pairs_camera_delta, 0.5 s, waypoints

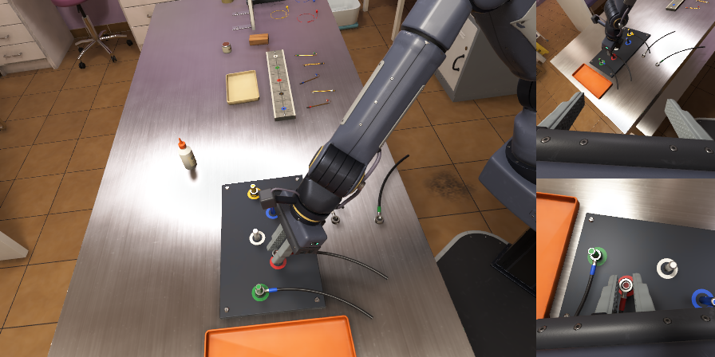R 16 143 657, -41 70 59, -32 -71 62, 19. L 392 85 322, -63 11 77, 71 -32 62, 110. Camera 654, -11 -62 -78

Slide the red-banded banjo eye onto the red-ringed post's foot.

R: position x=+3 y=+10 z=+12 rotation rx=+0.1 ry=+0.5 rz=-0.4 grip=-18 | L: position x=+0 y=+1 z=+0
